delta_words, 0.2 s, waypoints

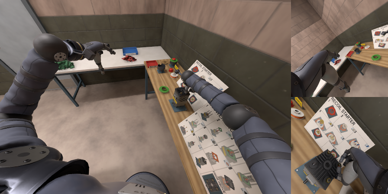R 332 524 543, 1 100 0, 87 -1 49, 6, tips 17 32 106, 18 63 108, 7 44 74, -10 40 66, -22 39 59. L -189 230 460, 17 88 44, -32 47 -83, 96, tips 15 13 123, 24 -106 124, 6 -106 126, -10 -40 66, -22 -39 60. Base. Camera 1555, 0 72 69, 100 0 0

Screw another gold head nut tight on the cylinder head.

R right 1 tipnear 1 ccw 9 open 1t500500500i500500500m500500500r500500500l500500500 L right 1t500500500i500500500m500500500r500500499l501500500 B500500500
